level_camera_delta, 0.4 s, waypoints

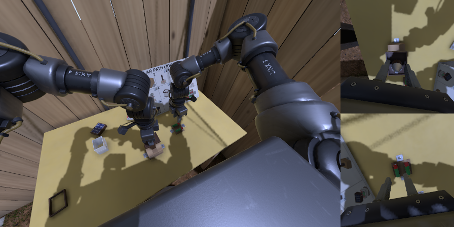R 39 535 406, 0 100 0, 49 0 -87, 34. L -91 473 244, 0 100 0, -22 0 98, 39. Base. Camera 622, 0 77 64, 100 0 0

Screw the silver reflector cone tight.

R500500500 L500500500500443500461 B500500500
